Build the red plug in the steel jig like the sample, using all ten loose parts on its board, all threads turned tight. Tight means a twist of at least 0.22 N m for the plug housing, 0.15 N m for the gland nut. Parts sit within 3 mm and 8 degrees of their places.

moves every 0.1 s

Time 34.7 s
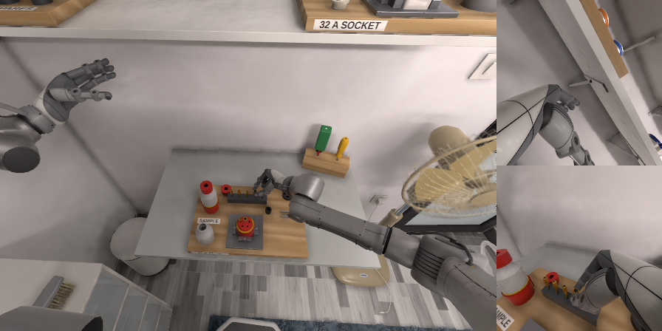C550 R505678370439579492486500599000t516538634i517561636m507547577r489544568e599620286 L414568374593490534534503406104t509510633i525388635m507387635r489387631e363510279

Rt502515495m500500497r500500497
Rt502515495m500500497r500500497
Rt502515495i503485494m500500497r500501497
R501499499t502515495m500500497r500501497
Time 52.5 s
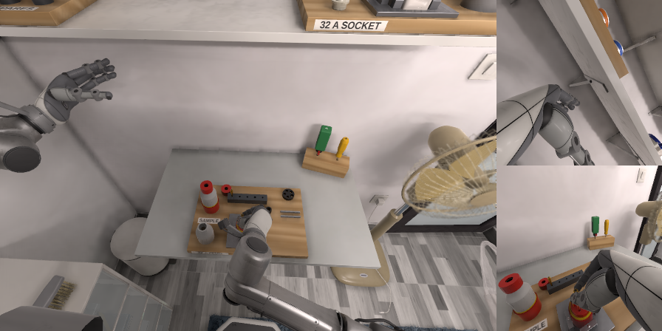C550 R494661335456578544571500571000t517539634i517560636m507549568r489547560e571645249 L414568374593490534534503406104t509510633i525388635m507387635r489387631e364510280

R501515498t501515495
R501519497t501515495e503500499
R501524498t501515495e504500499
R501525499t501509498i502491497e502500499
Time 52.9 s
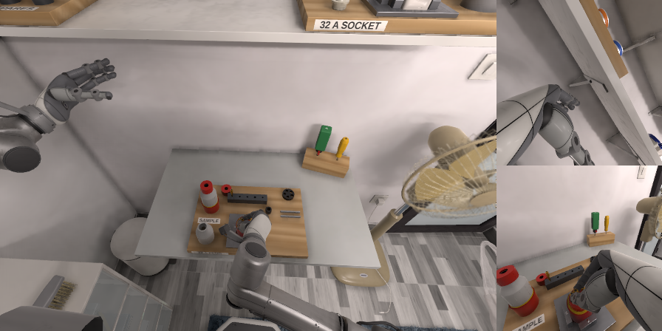C550 R494667335456578544571500571000t517539634i517560636m507549568r489547560e572645248 L414568374593490534534503406104t509510633i525388635m507387635r489387631e364510280

R501520499t500501500i500498500e500500499
R501512498t500500499i500501500
R501506498t500500499
Rt500500499i500501499
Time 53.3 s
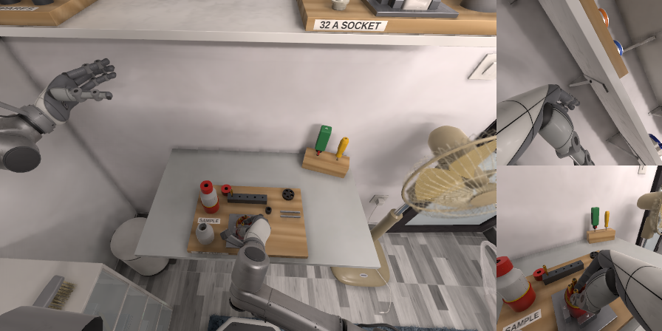C550 R494675335456578544571500571002t516538634i517562636m507549568r489547560e572645247 L414568374593490534534503406104t509510633i525388635m507387635r489387631e364510280

Rt500499500
Rt499496500i499504500
Rt499495500i499507500m500501503r500498504
Rt500497500m500500505r500499505
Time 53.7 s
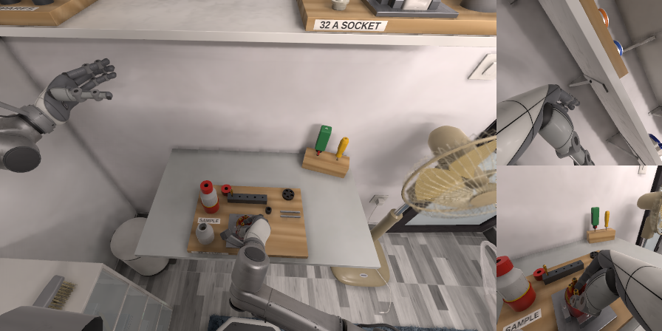C550 R494674335456578544571500571006t516534634i517564635m507549569r489546561e572645247 L414568374593490534534503406104t509510633i525388635m507387635r489387631e364510280

R501500500t500501500i499506500m500499505r500499506
Rm500498508r500499506
Rt500501500m500498505
Rm500499504r500498504
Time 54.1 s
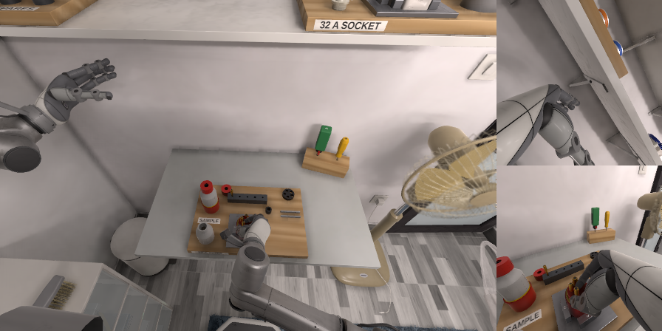C550 R494674335456578544571500571006t516535634i517567635m507547578r489545569e572645248 L414568374593490534534503406104t509510633i525388635m507387635r489387631e364510280

Rm500500502
R501501500i499504501m500501502
R501496500
R501491500t500498500i499506501
R501489502500499500500
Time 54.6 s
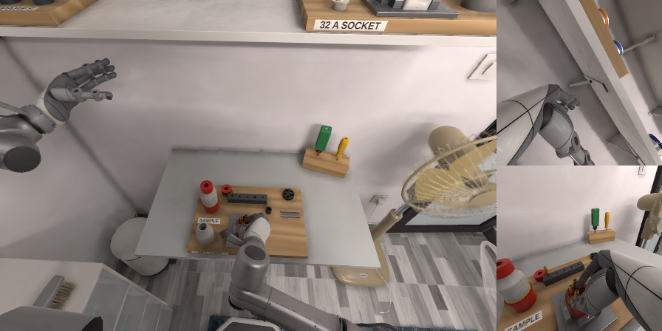C550 R494672335456578544571500571008t516534634i516569635m507547580r489543571e572645248 L414568374593490534534503406104t509510633i525388635m507387635r489387631e364510280

R500491505501497500500
R499492514501493500500i500499500e508495519
R497492524500488500500i500497500e513492529
R496493533500485500500e516488537
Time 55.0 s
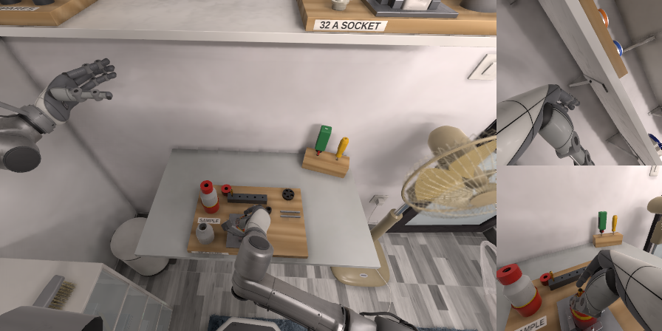C549 R493669341452578540564500577010t516533634i516570636m507547580r489543571e575643254 L414567374593490534534503406104t509510633i525388635m507387635r489387631e364510280

R495496538500483501500e517485541
R494499541500481501500e517481544
R494501542500480501500e516478545
R495503540500481500500e513477543
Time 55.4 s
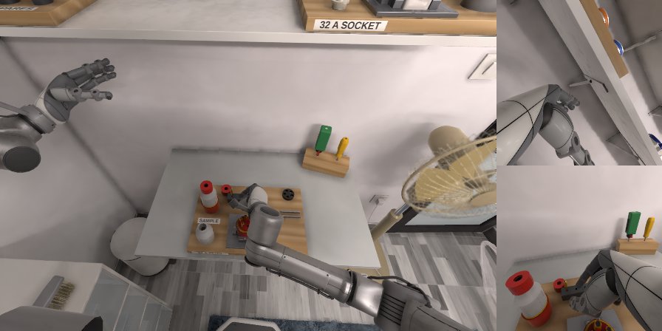C550 R490668356443578526542500591010t516533634i516569636m507547580r489543571e581636270 L414568374593490534535503406104t509510633i525388635m507387635r489387631e364510280

R495505538500483500500e510476541
R497507531501486500500e506479534
R498508522501489501500
R500506511500494501500
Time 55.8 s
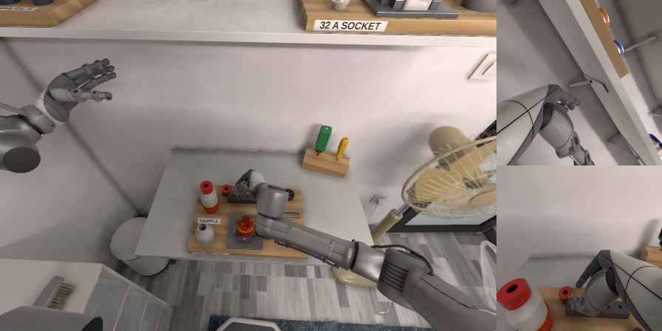C550 R488670368439578516525500597010t516533634i516569636m507547580r489543571e583629283 L414568374593490534535503406104t509510633i525388635m507387635r489387631e364510279

hold
hold
R500501499
hold
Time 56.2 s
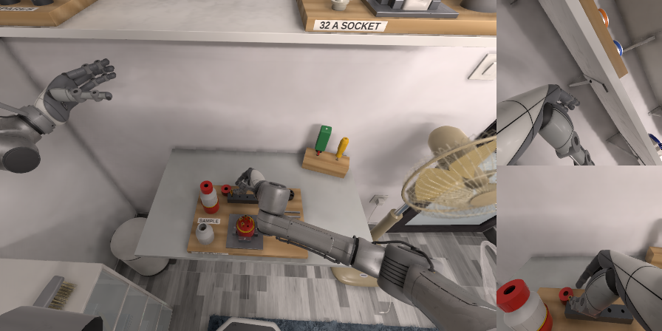C550 R487671370438578513521500598010t516533634i516569636m507547580r489543571e583628284 L414568374593490534534503406104t509510633i525388635m507387635r489387631e364510279

hold
R499505499
R496510499
R493514500
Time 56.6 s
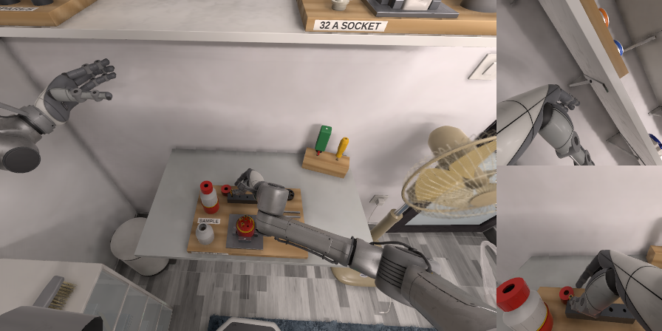C550 R486673370438578513521500598010t516533634i516569636m507547580r489543571e582629284 L414568374594490534534503406104t509510633i525388635m507387635r489387631e364510279

R492515500
R493514500
R495511500
R498507500
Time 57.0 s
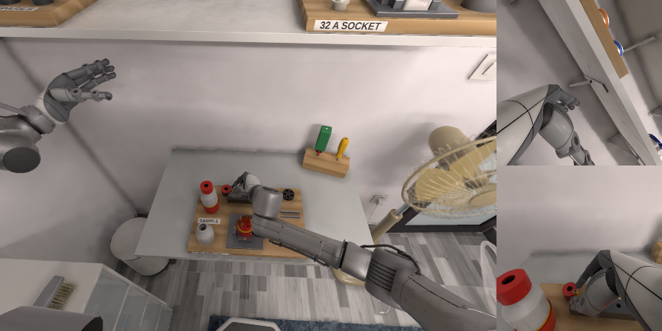C550 R483678370438578513521500598010t516533634i516569636m507547580r489543571e577631283 L414568374593490534534503406104t509510633i525388635m507387635r489387631e364510280

R499504499
hold
hold
Ri500498499
Rt501503501i501494500
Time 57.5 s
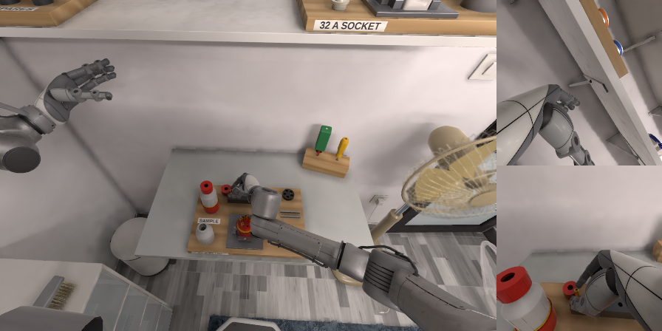C550 R483679371438578513521500598009t516533634i516568636m507547580r489543571e576631283 L414568374593490534534503406104t509510633i525388635m507387635r489387631e364510280

Rt501504500
Rt501505500i501495500
Rt501505500i501494500
Rt501504500i501494500
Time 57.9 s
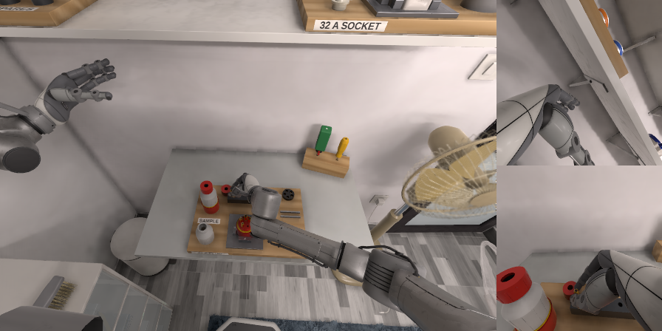C550 R483679371438578513521500598001t516538634i518562636m507547580r489543571e576631283 L414568374593490534534503406104t509510633i525388635m507387635r489387631e364510280

Rt500501499i500498499
Rt501506498i501494497m500500499r500500499
Rt501512496i501489495m500500496r500500497
Rt501515495i502486495
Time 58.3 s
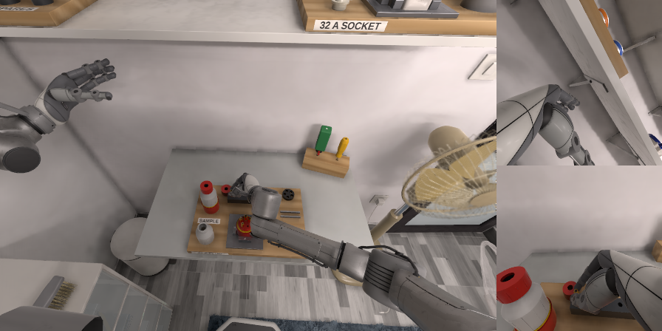C550 R483679371438578513521500598000t516538634i518560635m507547579r489543571e576631283 L414568374593490534534503406104t509510633i525388635m507387635r489387631e364510280

Rt501514495i502487495m500500497r500500497
Rt501514495m500500497r500500497
Rt501513496m500500497r500500497
Rt501513496m500500497r500501497
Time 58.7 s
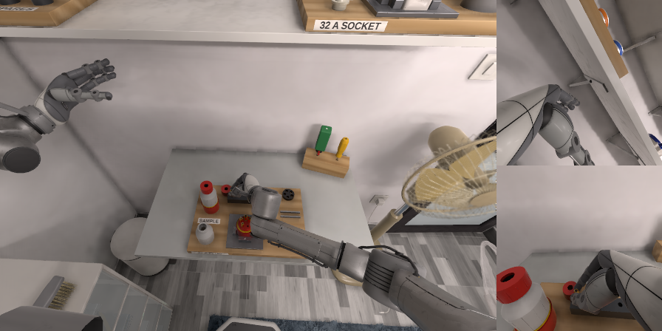C550 R483679371438578513521500598000t517539634i517560635m507548575r489543566e576631283 L414568374593490534534503406104t509510633i525388635m507387635r489387631e364510280

Rt501513496m500500497r500501497
R501500499t501514495m500500497r500501497
R501493499t501514495m500500497r500501497
R501482499500499500500t501514495m500500497e509491511
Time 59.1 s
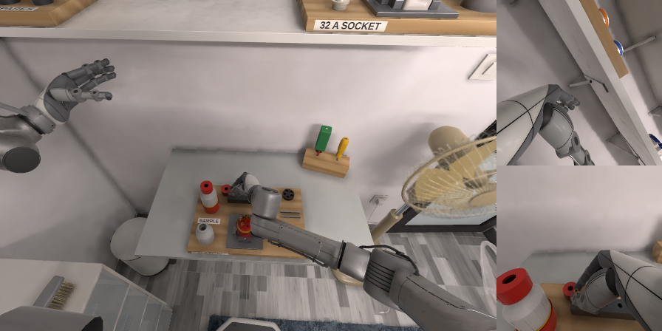C550 R483678371438577513521500598000t517539634i517560635m507548570r489545562e576631283 L414568374593490534534503406104t509510633i525388635m507387635r489387631e364510280

R501468499500497500500t501513495m500501497r500501499e516485518
R501458499500495500500t501513496r500502499e521479523
R504453495500490500500t501513496e529471527
R507452489500484500500t501513496e537463529
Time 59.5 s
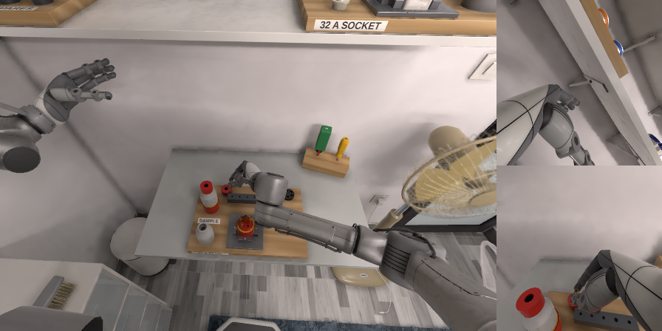C550 R483663370437578509514500599000t517539634i517560635m507549568r489547560e585623290 L414568374593490534534503406104t509510633i525388635m507387635r489387631e364510279

R511456480500480500500t501514495e543459525
R514463472500480500500t501514495e544459519
R517472464500480500500t501514495
R519481459499480500500t500513496
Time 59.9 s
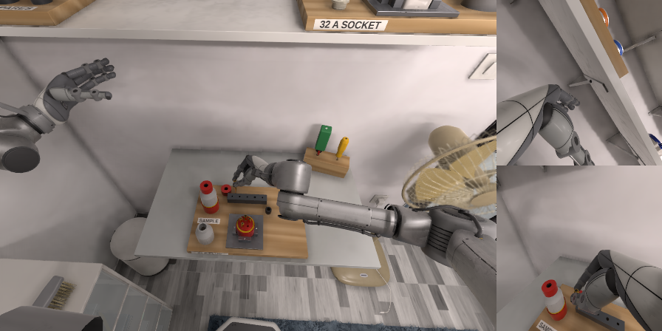C550 R488647359438578493488499599000t517539634i517560635m507549568r489547560e602609296 L414567373594490534534503406104t509510633i525388635m507387635r489387631e363510279

R520494456499480500500t500513496
R520505456499479501500t500513496
R518518461499480501500t500514495
R516527468499481501500t500514495e516474505
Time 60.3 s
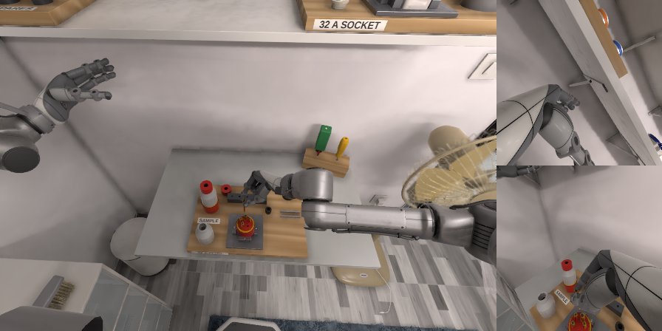C550 R496649340443578474459500591000t517539634i517560635m507549568r489547560e615599295 L414567374594490534534503406104t509510633i525388635m507387635r489387631e363510279

R511530479499484500500t500514495e506478511
R506527489500488500500t500513496e499482514
R502518496500493500500t500513496e496488512
Rt500513496
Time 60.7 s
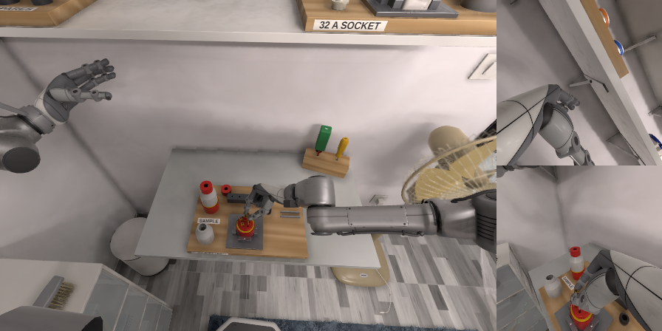C550 R498658336447578466446500584000t517539634i517560635m507549568r489547560e616594297 L414568374593490534535503406104t509510633i525388635m507387635r489387631e363510279

Rt500514495
Rt500514495
Rt500514495
Rt500513495
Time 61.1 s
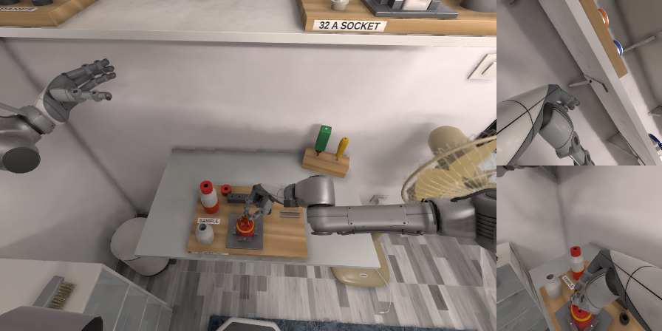C550 R498658336447578466446500584000t517539634i517560635m507549568r489547560e616593298 L414568374593490534534503406104t509510633i525388635m507387635r489387631e363510280

R501503499t500513496
R500507498t500513496
R500511497t500513496
R500511498t500514495
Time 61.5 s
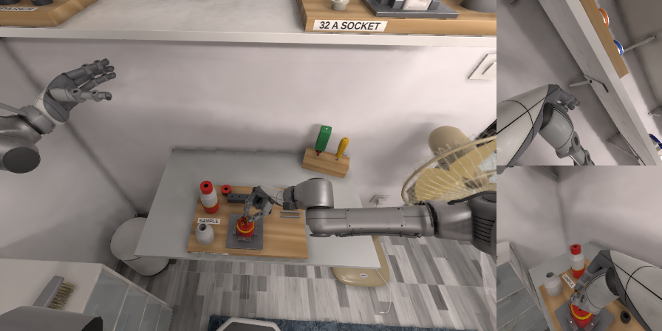C550 R498661335447578466446500584000t517539634i517560635m507549568r489547560e616595297 L414568374593490534534503406104t509510633i525388635m507387635r489387631e363510279

R501512499t500514495
R501515500t500514495
R501520500t500513496
R500524500t500513496
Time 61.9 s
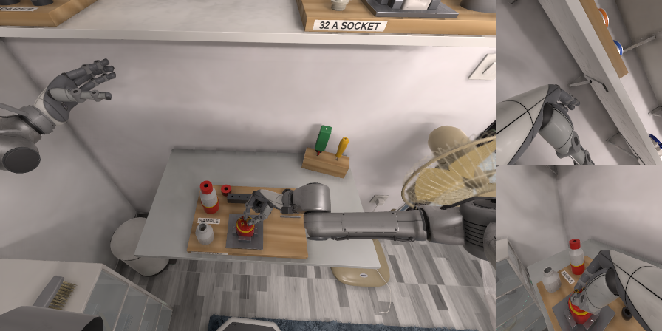C550 R498666336447577466446500584000t517539634i517560635m507549568r489547560e614598297 L414568374593490534534503406104t509510633i525388635m507387635r489387631e363510279

R501524499t500508498i501492498
R501520499t500502500i500499500
R501512499t500499500i500501500
hold
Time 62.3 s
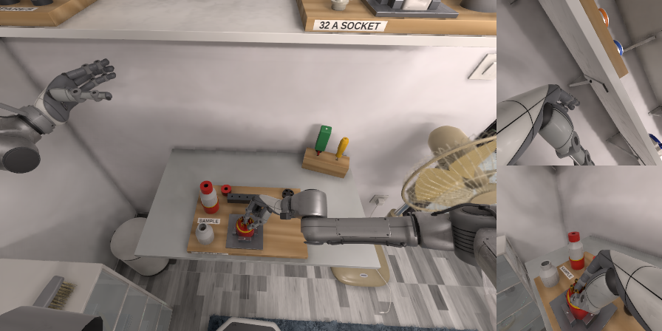C550 R498674336447577466446500584002t516537634i517561636m507549568r489547560e611603295 L414568374593490534534503406104t509510633i525388635m507387635r489387631e363510279

R501502499t500499499i500500499
Ri500501499
Rt500498500i500503500
Ri499504500
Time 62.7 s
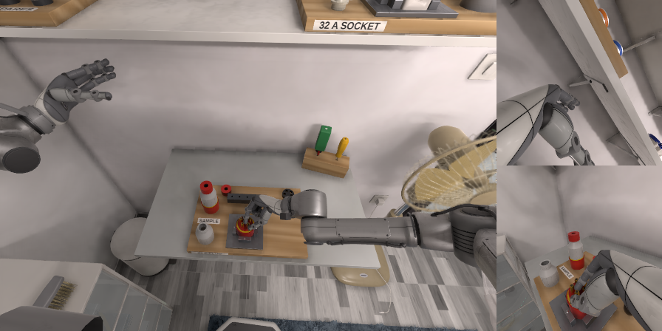C550 R498674336447578466446500584004t516536634i518562635m507549568r489547560e611603295 L414568374593490534534503406104t509510633i525388635m507387635r489387631e363510280

hold
Rt500501500i499504501
Rt500501500
Ri499504501
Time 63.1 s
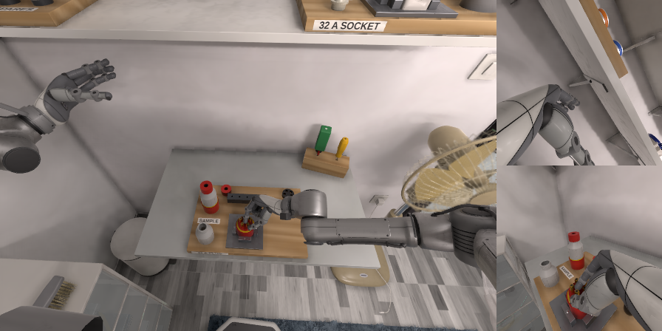C550 R498674336447578466446500584004t516536634i517563635m507549568r489547560e611603295 L414568374593490534534503406104t509510633i525388635m507387635r489387631e363510280

hold
R501498499
R501492499
R501489500500501500500t500496500i499508501m500500502r500499503
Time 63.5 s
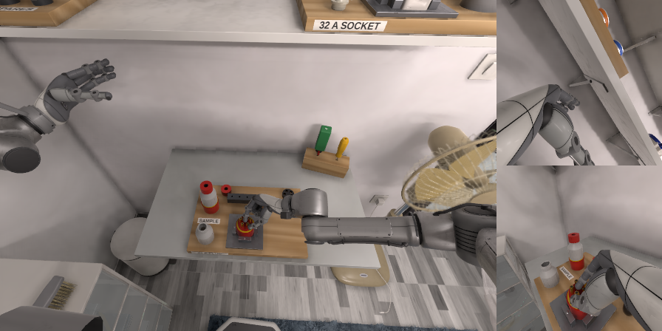C550 R498673336447578466446500584005t516536634i517566635m507549568r489547560e612602295 L414568374593490534534503406104t509510633i525388635m507387635r489387631e364510280

R502491500500503500500t499493500i499508500m500497505r500499505
R505494501500506500500t499490500i500509500m500500506r500499506
R508494503500511501500t498489500i500509500m500498505r500499506
R512493507500516501500t498488500i500510500m499500507r500499505
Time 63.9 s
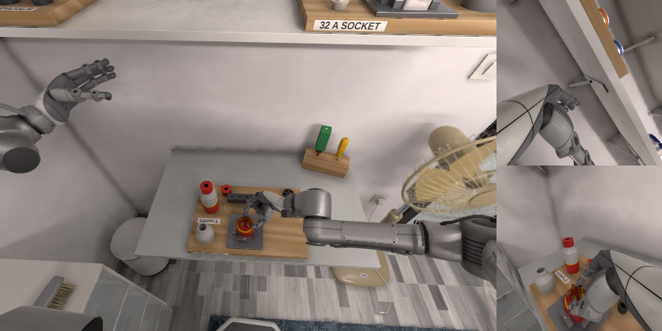C550 R500669337443577472456500590023t514524634i516578636m507547575r489545568e614605290 L414568374594490534534503406104t509510633i525388635m507387635r489387631e364510279

R517493509500521500500t498489500i500510500r500498504
R521494512500526500500t498490500i500509500m500501504e500534456
R524495515500530501500i500506500e492538452
R525497517501533501500e483539452
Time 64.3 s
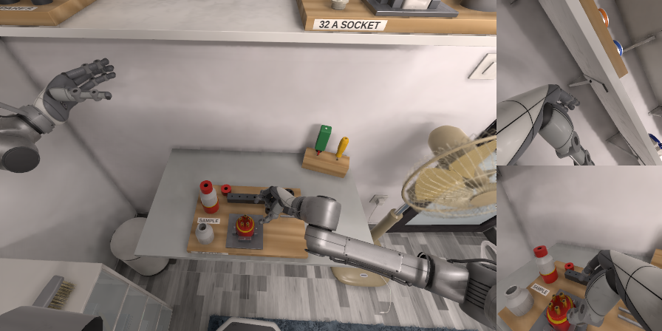C550 R508666345437577494491501600040t512513634i516589636m507547580r489543571e615619272 L414567374594490534534503406104t509510633i525388635m507387635r489387631e363510279

R525499517501534500500
R525502517501534500500
R525504517501534501500
R524506517501533500500e459529475
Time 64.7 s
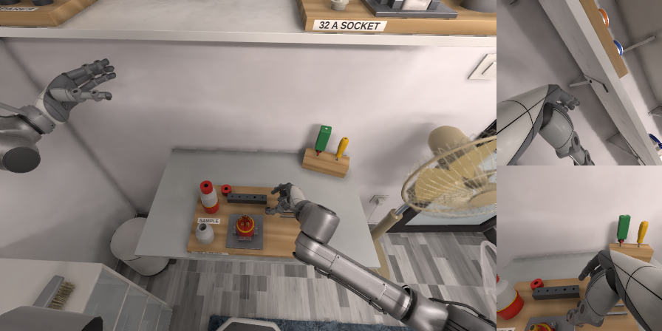C550 R519666353440577523537501593040t512512634i516589636m507547580r489543571e603633255 L414568374594490534534503406104t509510633i525388635m507387635r489387631e364510280

R524508517501533500500e456524484
R523510518501534500500e452521490
R521512517501534500500e449517495
R520514517501534500500e448513502
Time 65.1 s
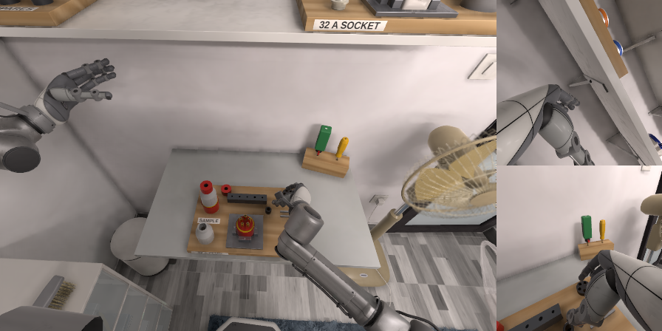C550 R529670362457576548575500566040t512512634i516590636m507547580r489543571e585642250 L414568374593490534534503406104t509510633i525388635m507387635r489387631e364510280

R518517516500534500500e457507514
R516519515500533500500e464502523
R514520514501531499500e463499525
R511520511501527499500
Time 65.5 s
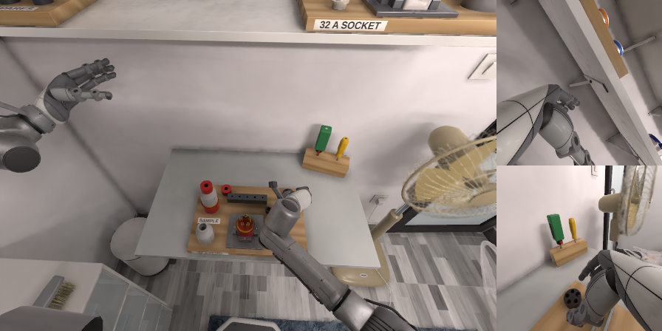C550 R537678369482576562596500528040t512512634i516590636m507547580r489543571e570643255 L414568374593490534535503406104t509510633i525388635m507387635r489387631e364510280

R507518508500523500500
R504515505500517500500
R503511503500512499500
R502507501500507499500
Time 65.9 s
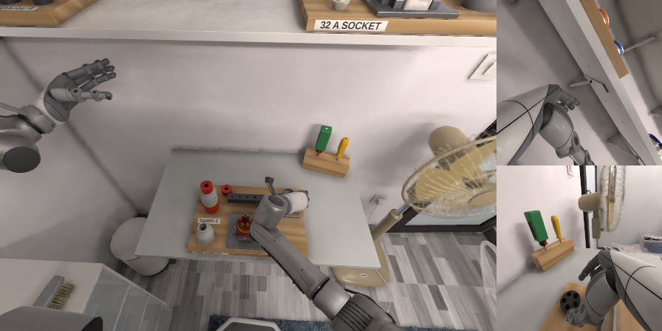C550 R539683371495576565600500507040t512512634i516590636m507547580r489543571e559642261 L414568374593490534535503406104t509510633i525388635m507387635r489387631e364510280

R501503500500504500500
hold
R501500499
hold
R500504500
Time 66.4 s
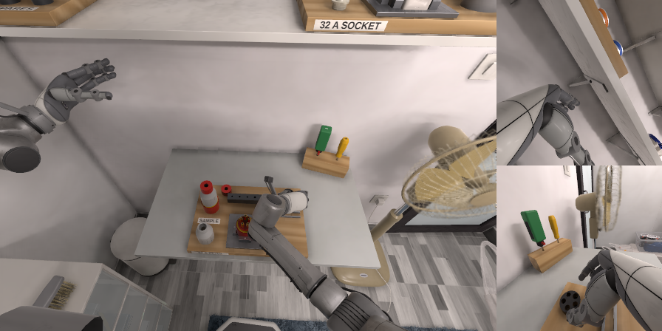C550 R539683371498576565600500504040t512512634i516590636m507547580r489543571e557642262 L414568374593490534534503406104t509510633i525388635m507387635r489387631e364510280

R500510503
R500515506
R500517509
R500515508
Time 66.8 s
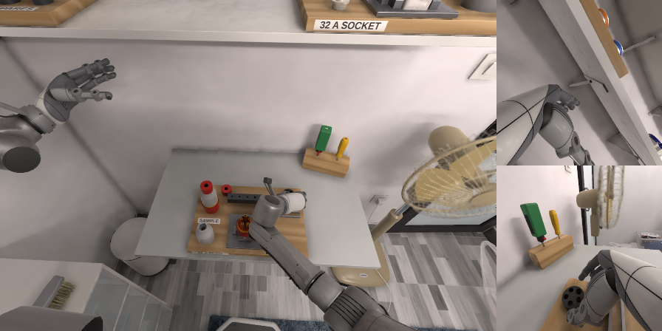C550 R539689374498576565600500504040t512512634i516589636m507547580r489543571e555641265 L414568374593490534535503406104t509510633i525388635m507387635r489387631e364510280

R500512506t500502500
R501508503t501505500i500496500
Rt501505500i500495500
Rt500502500i500495500
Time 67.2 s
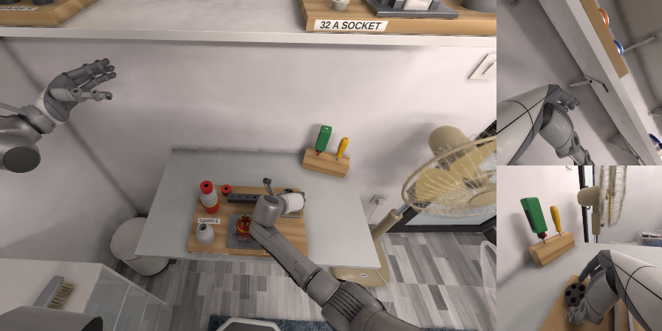C550 R539692376498576565600500504034t513516634i516585636m507547580r489543571e554640267 L414568374593490534534503406104t509510633i525388635m507387635r489387631e364510280

R501501499t500501500i500495500
Rt500501500i500495500
Rt500502500i500495500
Rt500503500i500494500
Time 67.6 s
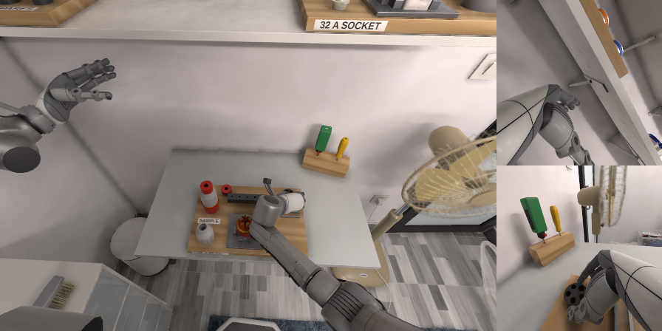C550 R539692376498576565600500504030t513517634i516580636m507547580r489543571e554640267 L414568374593490534534503406104t509510633i525388635m507387635r489387631e364510280

Rt501504500i500498500
Ri500496499
Rt500510499i501489498m500500497r500501497
R501500499t501516497i502483496r500500497
R501495499500498500500t501517497i502483496m500500496r500500497
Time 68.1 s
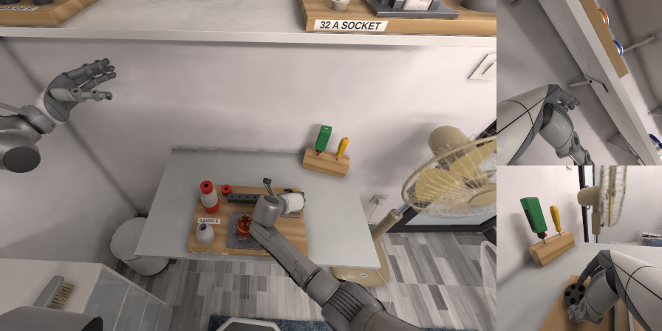C550 R539692376498576565600500504028t513519634i516578635m507547577r489544569e554640267 L414568374593490534534503406104t509510633i525388635m507387635r489387631e364510280

R500488499501497500500t501519496i502482496m500500497r500500497
R500483497501492500500t501519496m500500497r500500497e516503494
R498481496500486500500t501519497m500500497r500501497
R496479493500479500500t501518497m500500497r500501497
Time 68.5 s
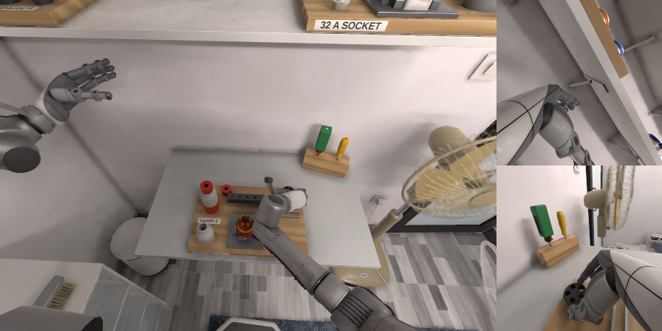C550 R538687375493576565599500512027t513519634i516578635m507547574r489544565e561641263 L414568374594490534534503406104t509510633i525388635m507387635r489387631e364510280

R493476491500475501500t501518497m500500497r500501497
R490475488500471501500t501518497m500500497r500501497e544501483
R487475485500468500500t501518497m500500497e549496488
R484477483501467500500t501518497m500501498r500501498e550492492
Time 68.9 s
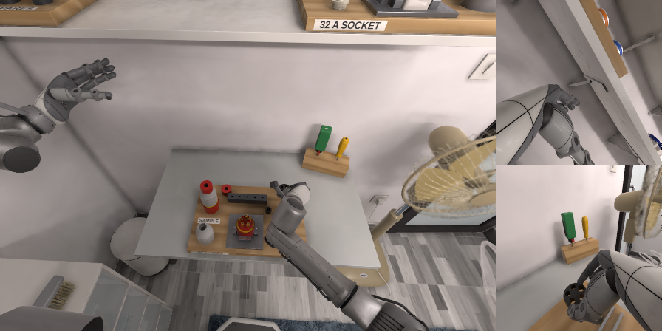C550 R533675370467576555586500552028t513519634i516578635m507547569r489545561e577642257 L414567374594490534534503406104t509510633i525388635m507387635r489387631e364510280

R482480482501467501500t501518497m500501498r500501499e549488497
R479484481500467501500t501518497e548484503
R478486480500467501500t501518497e547479510
R477488480500466501500t501518497
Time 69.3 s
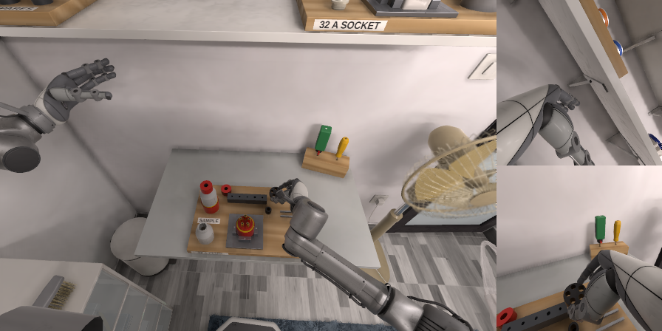C550 R523668362446576535554500584028t513519634i516578635m507548568r489546560e596636257 L414567374594490534534503406104t509510633i525388635m507387635r489387631e364510280

R477491480500466501500t501518497
R476493480499467500500t501518497
R475495480499467500500t501518497e535462539
R474497480499466501500t501518497e530457546
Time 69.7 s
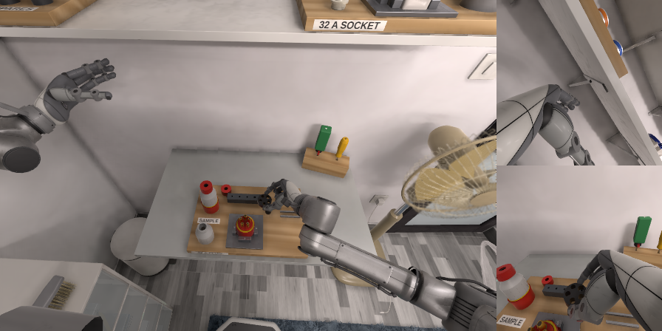C550 R512665352436576507511500599028t513519634i516578635m507548567r489546560e610625267 L414567374593490534534503406104t509510633i525388635m507387635r489387631e363510280

R475499480499466501500t501518497e522454550
R476500481500468501500t500518497e513452554
R477502482500470500500t500518497
R480504484499474500500t500518497
